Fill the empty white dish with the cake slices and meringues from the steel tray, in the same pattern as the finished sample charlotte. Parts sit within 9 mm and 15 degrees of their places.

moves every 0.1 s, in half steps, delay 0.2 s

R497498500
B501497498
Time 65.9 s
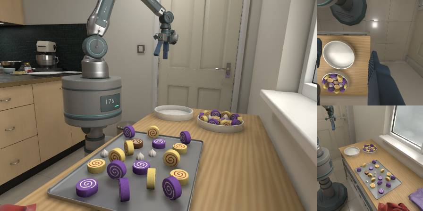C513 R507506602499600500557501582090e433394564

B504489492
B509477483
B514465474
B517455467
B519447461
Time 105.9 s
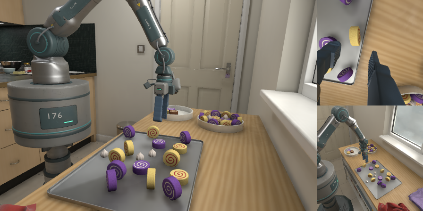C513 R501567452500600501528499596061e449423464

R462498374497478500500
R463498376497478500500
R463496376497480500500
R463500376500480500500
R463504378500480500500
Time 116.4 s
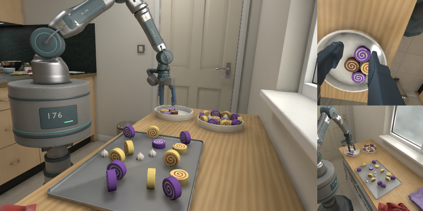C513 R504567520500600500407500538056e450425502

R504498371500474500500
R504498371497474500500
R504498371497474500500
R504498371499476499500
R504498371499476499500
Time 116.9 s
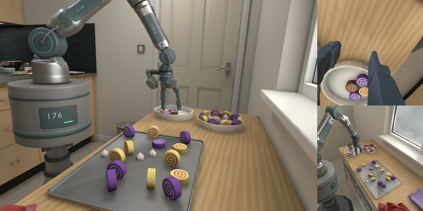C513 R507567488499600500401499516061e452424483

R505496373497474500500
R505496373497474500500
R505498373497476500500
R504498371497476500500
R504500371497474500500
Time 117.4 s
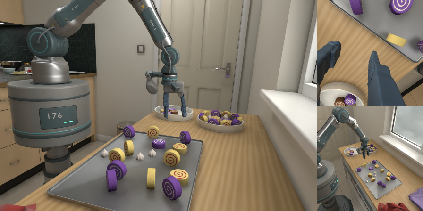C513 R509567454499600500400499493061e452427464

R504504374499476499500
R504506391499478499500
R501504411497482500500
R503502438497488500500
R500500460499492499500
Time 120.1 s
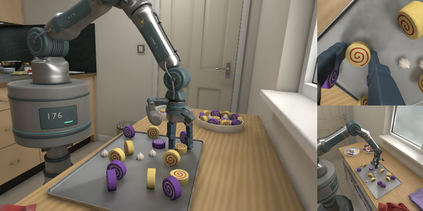C513 R512584416499600500406499467050e457446443

hold
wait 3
R497488500
R497478500
R497458500
R497442500
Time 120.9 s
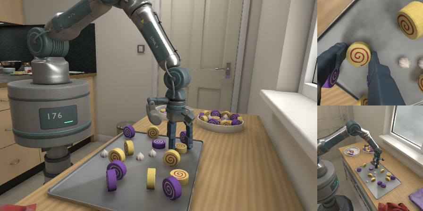C513 R512583417499600500406499467049e457445443

R497428500
R497426503
R500444508500504500500
R501470518500506500500
R503490540500514500500
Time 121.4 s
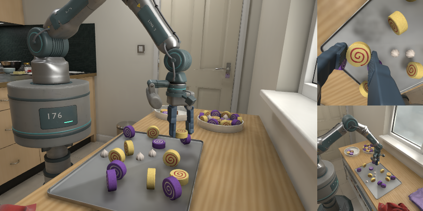C513 R512567417499600500405499468050e452435446

R506496562500522500500
R510496592500532500500
R514496613500538500500
R514498624500542500500
R514498624500544500500
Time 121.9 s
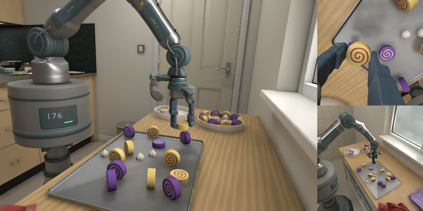C513 R515566435499600499400499490049e453431456

R516496623501544499500
R516496623501544499500
R514498624501544499500
R516498626501544499500
R516496626501542499500
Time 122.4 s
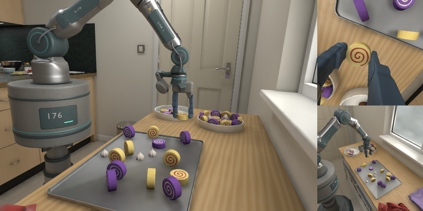C513 R519566467499600499404500529049e456430474

R514496624503542500500
R514498624503544500500
R514498624501544499500
R516496626501544499500
R514496624501544499500
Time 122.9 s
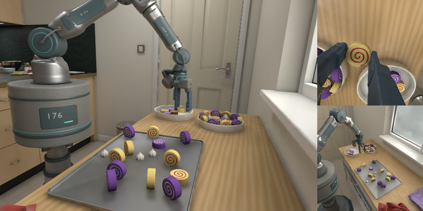C513 R523566500499600499423500564050e458433492

R516496623501544499500
R514498624501544499500
R516508626501542499500
R514520622501542499500
R513526606501538499500
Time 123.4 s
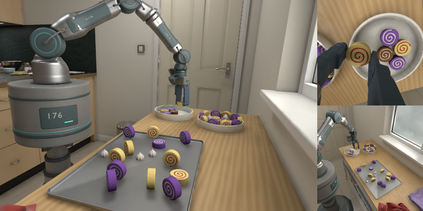C513 R528567532499600499453501588050e459440510

R510522586501530499500
R507514561501522499500
R504508538501514499500
R500502520
hold
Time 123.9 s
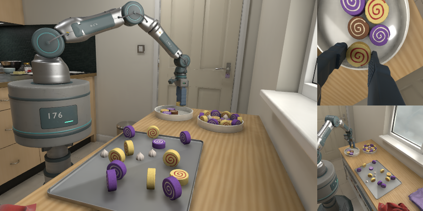C513 R530573552499600499477501597050e460452521

hold
hold
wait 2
R497498497
hold
hold
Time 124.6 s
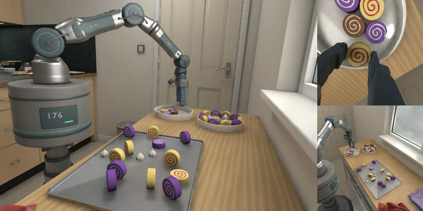C513 R531573553499600499477501597049e460452521

hold
R500510500
R501524499
R501536499
R500536500
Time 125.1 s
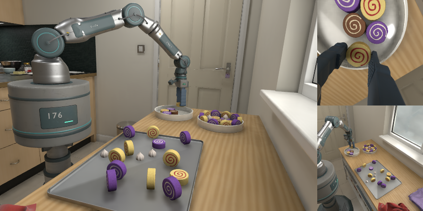C513 R531576553499600499477501597049e461454521

R496530501
R494520500
R492510500
R492506500
R494502500
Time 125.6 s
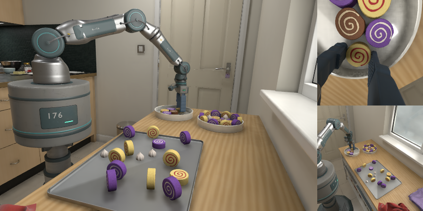C513 R531583553499600499477501597049e463458522

R496500499500502500507
hold
R497498500
hold
hold
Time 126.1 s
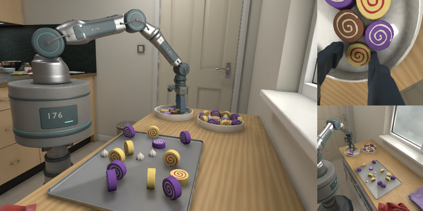C513 R530584553499600499478501598057e463459522

hold
R497494503
R496486504
R496462504
R497438500
R496426493
R493434482500502500500
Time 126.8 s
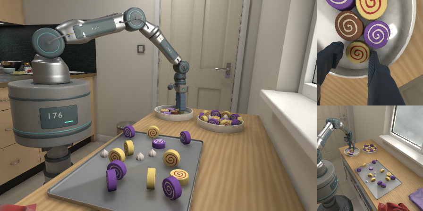C513 R530577553499600499478501598056e461454522

R489452463500506500500
R483470441500510500500
R477484412500516500500
R473492391500520500505
R471496381500520500500
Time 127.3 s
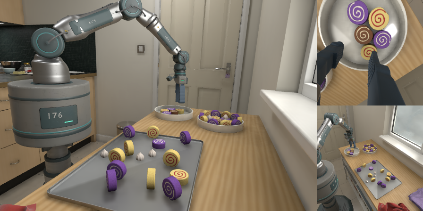C513 R527567541500600500485500599056e458441514

R470498380499520501500
R469498381499522501500
R469498381499522501500
R469496381500520500500
R470498380499520501500
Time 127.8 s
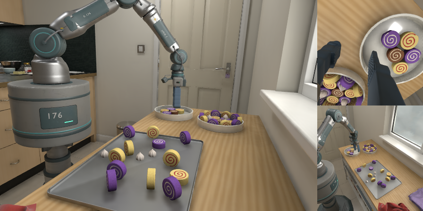C513 R520567510499600500504500600061e456432497

R470496380497522500500
R470498380497522500500
R469496381499520499500
R469498381499520501500
R470498380499522501500
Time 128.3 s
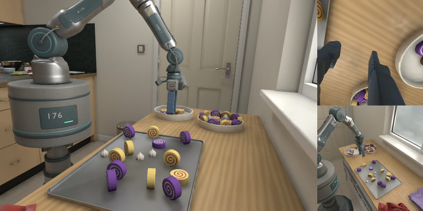C513 R513566479500600501523499597061e454427480

R470498380497522500500
R470500380497520500500
R470504386497520500500
R474506398499518501500
R479504417500514500500
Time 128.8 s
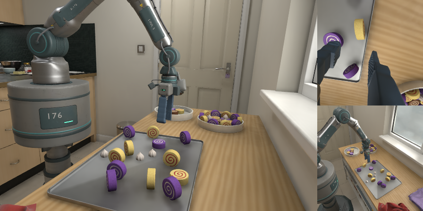C513 R506567448499600501541500591062e451426462

R486500441499510499500
R487500462497508500500
R493500482
hold
hold
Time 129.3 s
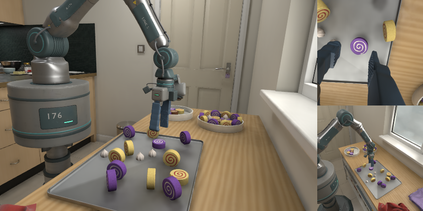C513 R503568433499600500549500587061e449428454

hold
hold
R499518501
R499540501
R499556501
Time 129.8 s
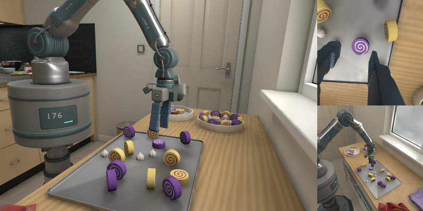C513 R503570433499600500549500587062e450428454

R500556500
R497544500
R496528499500500500491
R496514496
R496506496
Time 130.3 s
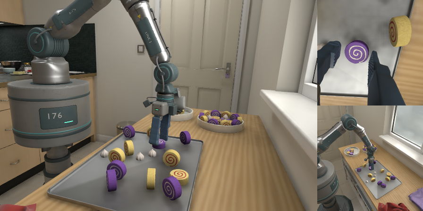C513 R503583433498600500549501587061e456437451

R496502496
R496500499
hold
hold
hold
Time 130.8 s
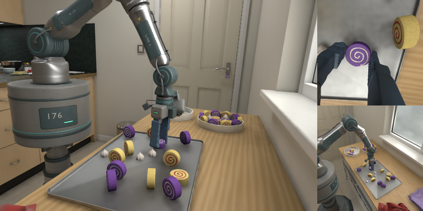C513 R503584433499600500549501587052e456438451

hold
R497496500500500497497
hold
R497498500500500500500
hold
R499498501
hold
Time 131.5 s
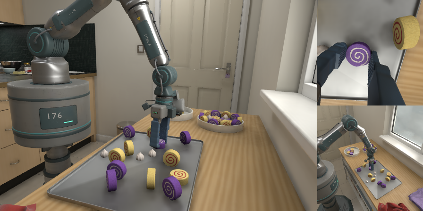C513 R503584432499600500549500587050e456438451

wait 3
R497488500
R497478500
R497458500
R496442501
R499430501
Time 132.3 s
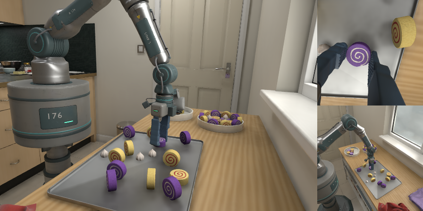C513 R503580432499600500549500587050e454435451

R499430501
R501448507
R503472517
R510490538500504500500
R518496558500506500500
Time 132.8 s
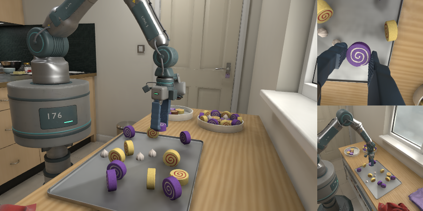C513 R503567434499600500549500587050e449426454

R528496585500508500500
R536496606500508500500
R540496616500510500500
R540498616501510499500
R540498616501510499500
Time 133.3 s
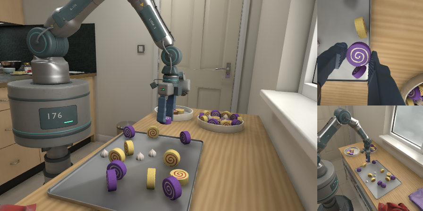C513 R511566456499600499555501584050e453427468

R538498617501510499500
R538496617501510499500
R540496616501510499500
R540496616501510499500
R540498619501510499500
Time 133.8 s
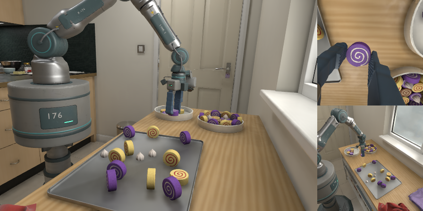C513 R522566487499600499562501578050e457431485

R538498617501510499500
R538498617501508499500
R540508616501508499500
R538520614501510499500
R533526600501510499500
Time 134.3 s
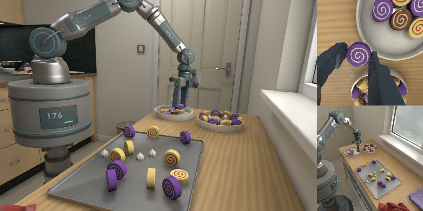C513 R532567517499600499569501573050e461441501

R527522581501508499500
R518514555
R511508537501502499500
R504502518
hold
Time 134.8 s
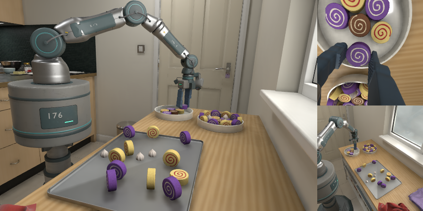C513 R539573536499600499573501568050e465453512

hold
hold
R499508499
R500522497
R500534497
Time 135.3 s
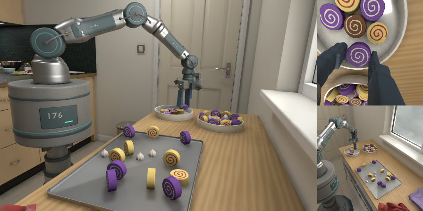C513 R539573537499600500573501568050e465454512

R499534499
R497528503
R496520504
R493512504
R494506503
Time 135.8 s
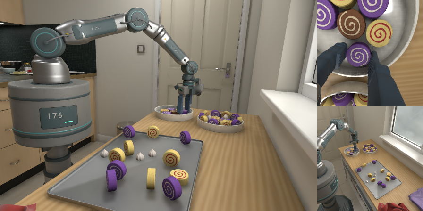C513 R539582537499600500573501568050e467460513

R494502503
R497500503500500500507
hold
hold
hold
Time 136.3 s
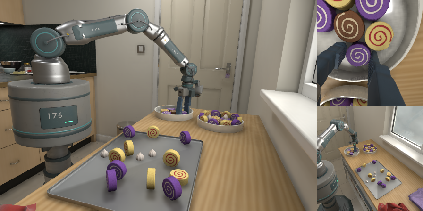C513 R539583537499600500573501568057e467461513

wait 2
R499494501
R500488503
R500464503
R497440500
R494428492500502500500
R493434482500506500500
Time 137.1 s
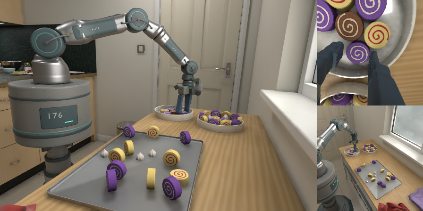C513 R539577538499600500573501568057e466456513

R490452459500514500500
R489470435500522500500
R483486404500530500500
R480492381500538500505
R476496369500542500500
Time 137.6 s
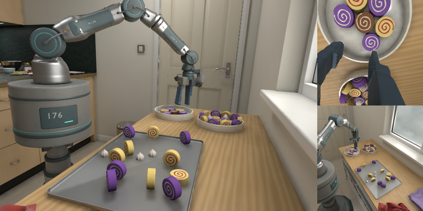C513 R537567524500600500582500557057e463445505

R476496369499542501500
R476496369499542501500
R476498369499542501500
R476498369499542499500
R476498369497542500500
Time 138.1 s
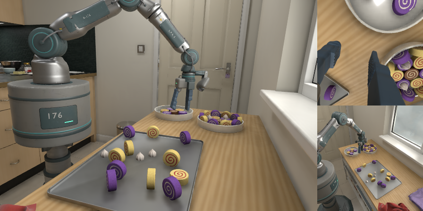C513 R532567490499600501598501522062e461437486

R476496369497542500500
R476496369499542501500
R477496370500542500500
R477498370500542500500
R476498369497542500500
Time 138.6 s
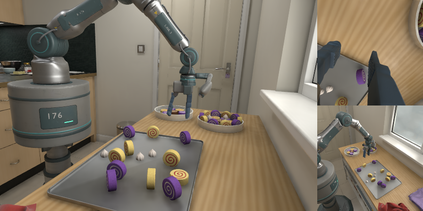C513 R527567456499600501599501484062e459435467

R476496369497542500500
R476496369497542500500
R476496369499544501500
R477498370497542500500
R477498370497542500500
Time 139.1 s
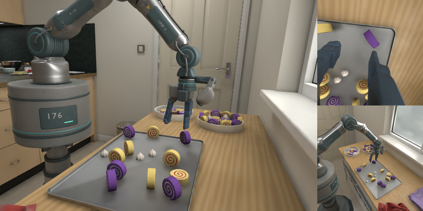C513 R522567422499600501585501448062e455438449

R476496369499542499500
R476496369500542500500
R476500369497542500500
R477504373497542500500
R479506388497536500500
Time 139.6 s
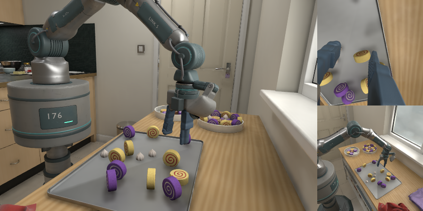C513 R517567387499600501559501420062e451447431

R481506408499530499500
R487504436499520499500
R491500460497514500500
R496498482
hold
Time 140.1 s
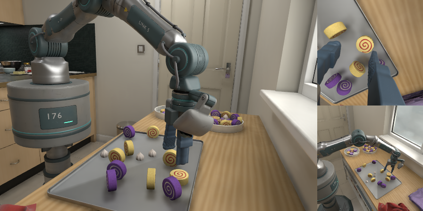C513 R513569366500600501538501408062e449458420

hold
hold
hold
hold
R497518500
R496540499
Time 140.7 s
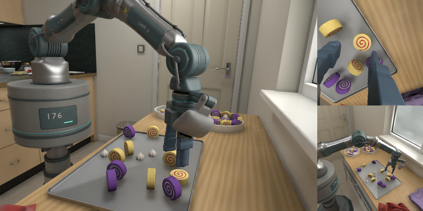C513 R513569365499600500538500407062e449459420

R496558499
R497558500
R496546501
R497528503501500499491
R496512504
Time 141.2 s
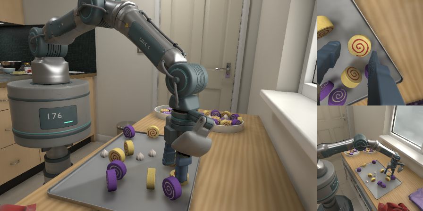C513 R513582365499600500538500407062e450468418

R494506506
hold
R496500504
hold
hold
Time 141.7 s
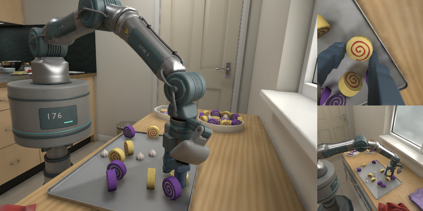C513 R512584366499600501538501407053e451469418

hold
hold
R499496501
hold
R497496503
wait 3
R497496500499500499497
hold
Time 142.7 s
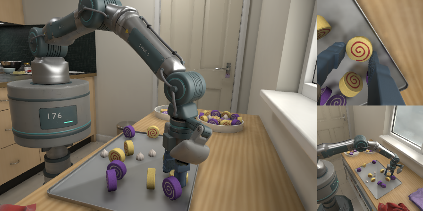C513 R513584366499600501538501407053e451469418

R496496501500500500500
R496498501
hold
hold
hold
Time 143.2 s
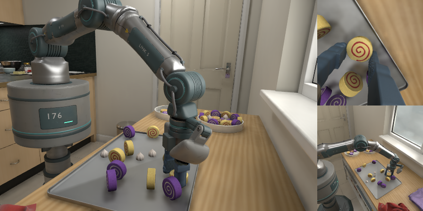C513 R512584366500600500538501407050e451468418

hold
R499488501
R499476501
R497458503
R496442501
R497428500
R496426501
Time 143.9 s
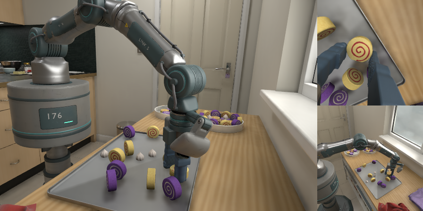C513 R513577366500600500538500407050e450463419

R497446508500498500500
R500470520500496500500
R503490542500490500500
R506496565500484500500
R510496595500476500500
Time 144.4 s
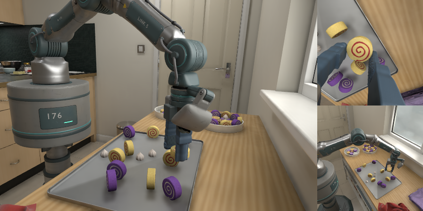C513 R513566370500600500541500409050e448454422

R513496617500470500500
R516496629501466501500
R514498630501466501500
R514498627500466500500
R513496629501466499500
